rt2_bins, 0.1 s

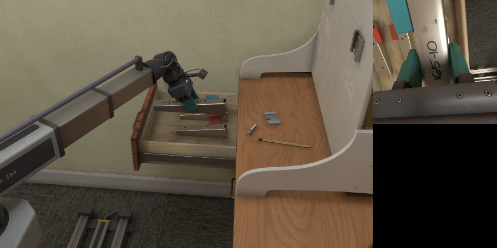R 711 -455 223, 0 -51 -86, -100 0 0, 42. Camera -577 -587 1051, 81 10 -58, 11 -99 -1

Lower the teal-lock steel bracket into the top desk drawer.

0 128 128 119 128 128 128 168
